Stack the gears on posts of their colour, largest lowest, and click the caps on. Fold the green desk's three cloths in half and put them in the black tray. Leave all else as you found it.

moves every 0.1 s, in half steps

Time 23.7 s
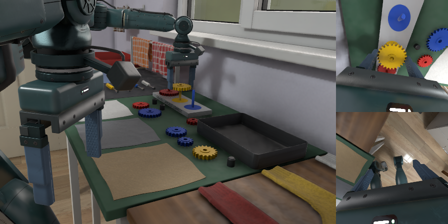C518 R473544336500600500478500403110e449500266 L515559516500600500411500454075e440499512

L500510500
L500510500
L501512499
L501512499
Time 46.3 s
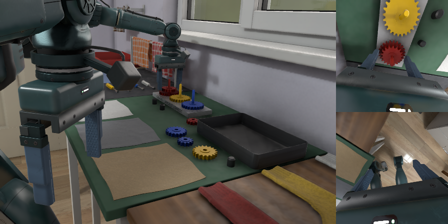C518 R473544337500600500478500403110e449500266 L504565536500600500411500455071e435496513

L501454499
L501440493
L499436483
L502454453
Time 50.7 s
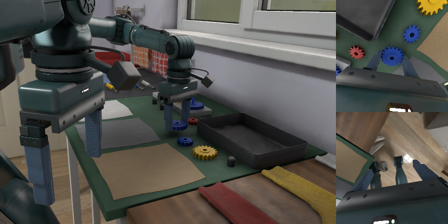C518 R473544336500600500478500403110e449500266 L511568446500600501432501427056e462509503

L500432503
L503426511500506500500
L507426525500514500500
L514446550499518501500
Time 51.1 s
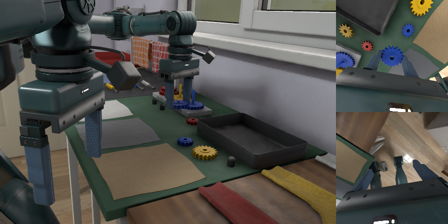C518 R473544336500600500478500403110e449500266 L511553449501600500428501430056e461505504

L520472570499520501500
L524492581500520500500
L526498585501520499500
L526500585500518500500
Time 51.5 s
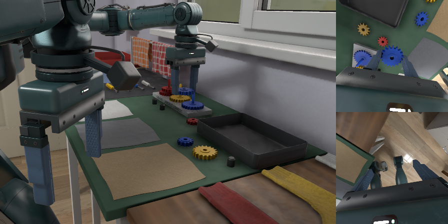C518 R473544337500600500478500403110e449500266 L516549465500600499419500442056e454502507

L524502584500518500500
L524502584501518499500
L525502582501516499500
L522502577500510500500
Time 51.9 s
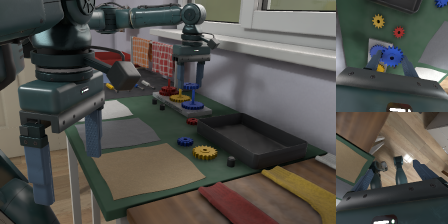C518 R473544336500600500478500403110e449500266 L521549483500600499412500453056e451501509

L520502570
L515508554
L510516536
L505520518
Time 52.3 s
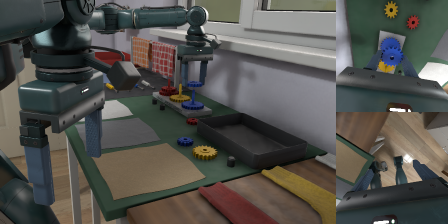C518 R473544336500600500478500403110e449500266 L525551495500600499411499454056e451502509

L502518507
hold
L500502500
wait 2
L501502499
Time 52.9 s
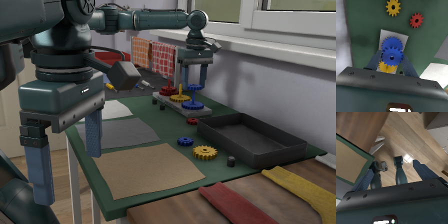C518 R473544336500600500478500403110e449500266 L525554496500600499411500454056e451502509

L500506500
L500510500
L500512500
L500512500
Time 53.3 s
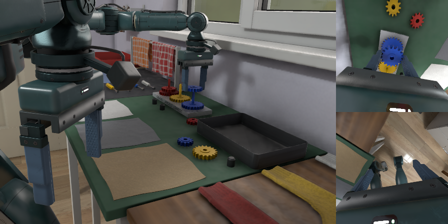C518 R473544336500600500478500403110e449500266 L525556496500600499411500454056e451502509

L499512499
L499512499
L500510500
L500510500
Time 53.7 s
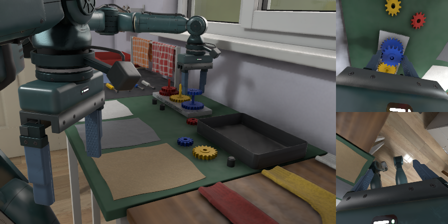C518 R473544336500600500478500403110e449500266 L525558496500600499411500454056e451502509

L500512500
L500512500
L500512500
L501512499
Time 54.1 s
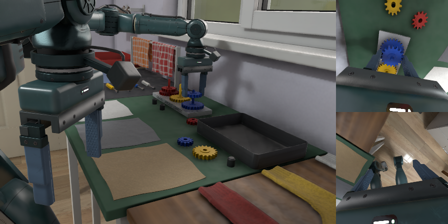C518 R473544336500600500478500403110e449500266 L525561496500600499411500454056e451503509

L501512499
L500510500
L500510500
L500510500
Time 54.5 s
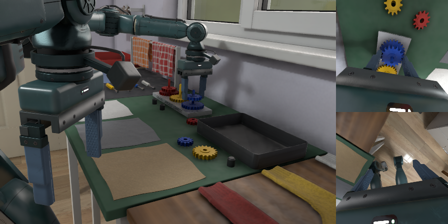C518 R473544336500600500478500403110e449500266 L525563496500600499411500454056e451503509

L500512500
L500512500
L500512500
L501510499
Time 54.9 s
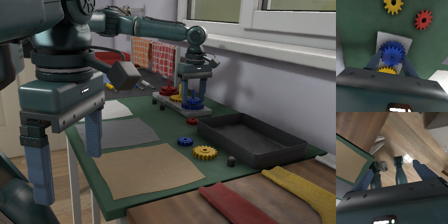C518 R473544336500600500478500403110e449500266 L525566496500600499411500454056e452503508

L501510499
L500508500
L500500500
hold
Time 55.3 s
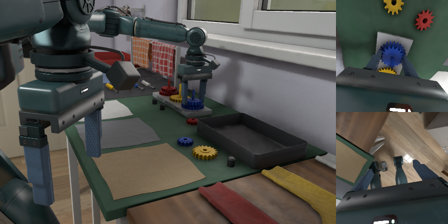C518 R473544336501600500478500403110e449500266 L525566496500600499411500454056e452504508

hold
hold
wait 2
L500500500500500500514
hold
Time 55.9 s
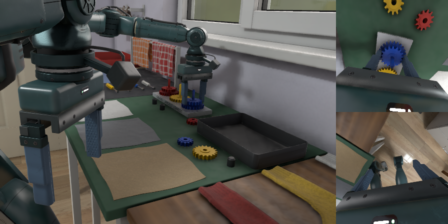C518 R473544336500600500478500403110e449500266 L525566496500600499411500454062e452504508

hold
hold
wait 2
L500492500
L500482500
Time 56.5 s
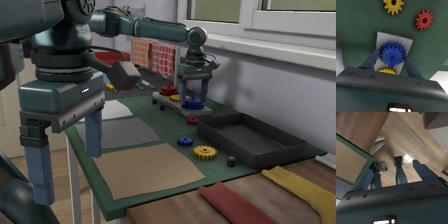C518 R473544336500600500478500403110e449500266 L525566496500600499411500454070e452503508

L500468500
L500458500
L500444497
L501438490
